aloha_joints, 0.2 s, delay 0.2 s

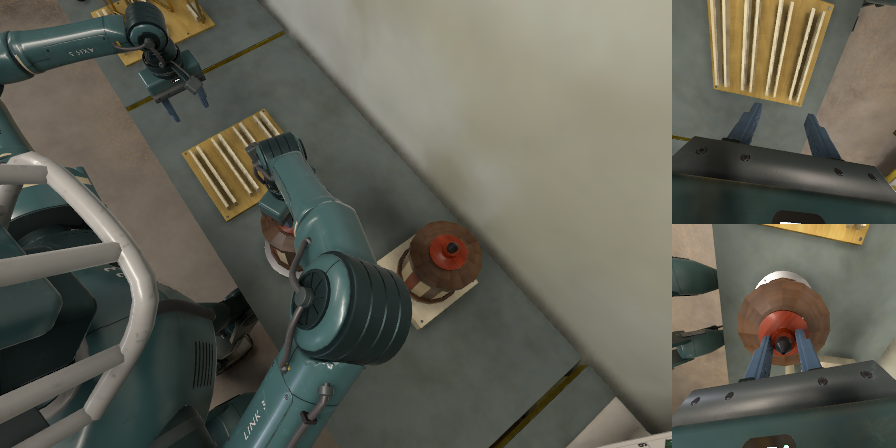R joints 124 -14 -123 87 -47 58 145, 371 115 194, 0 0 -100, 93 38 0, 32. L joints 76 97 -75 116 -88 91 -72, 322 463 200, 0 0 -100, -100 1 0, 61. Torso joints 339. Base. Camera 256 -169 871, 24 30 -93, 81 -58 2
[1.334, 1.701, -1.302, 2.020, -1.531, 1.587, -1.254, 0.55, 2.169, -0.246, -2.143, 1.512, -0.819, 1.014, 2.536, 0.29, 0.339, 0.000, 0.000, 0.000]

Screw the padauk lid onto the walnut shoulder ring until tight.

[1.334, 1.701, -1.302, 2.020, -1.531, 1.586, -1.254, 0.55, 2.167, -0.246, -2.144, 1.517, -0.822, 1.010, 2.531, 0.42, 0.340, 0.000, 0.000, 0.000]
